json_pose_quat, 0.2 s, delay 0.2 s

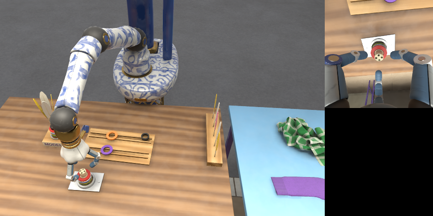R 663 -115 96, 0 -1 -100, 61 79 0, 58, tips 0 -37 139, 32 18 138, -33 18 139. Base. Camera 1155 207 885, -72 -5 -69, -7 100 1
{"arm": {"position": [0.663, -0.115, 0.096], "rotation": [0.002, 0.324, 0.946, -0.003], "gripper": 0.058, "thumb": [0.000, -0.037, 0.139], "index": [0.032, 0.018, 0.138], "middle": [-0.033, 0.018, 0.139]}, "base": [0.000, 0.000, 0.000]}

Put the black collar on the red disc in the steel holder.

{"arm": {"position": [0.664, -0.115, 0.107], "rotation": [0.000, 0.324, 0.946, -0.003], "middle": [-0.032, 0.018, 0.139]}}
